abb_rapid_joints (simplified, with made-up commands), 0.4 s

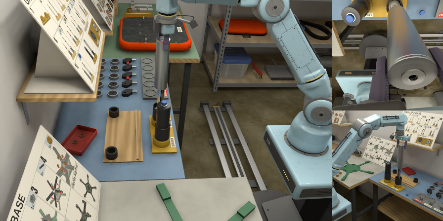R joints 28 34 25 60 -47 107 -53, 617 -153 373, 0 1 -100, 20 -98 0, 49. Torso joints 470. Camera 740 858 848, -11 -80 -59, -99 10 6
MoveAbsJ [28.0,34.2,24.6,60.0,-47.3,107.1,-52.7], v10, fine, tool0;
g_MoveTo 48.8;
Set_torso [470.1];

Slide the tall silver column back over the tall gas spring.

MoveAbsJ [30.9,35.2,27.3,72.9,-42.4,90.1,-42.2], v200, fine, tool0;
g_MoveTo 38.9;
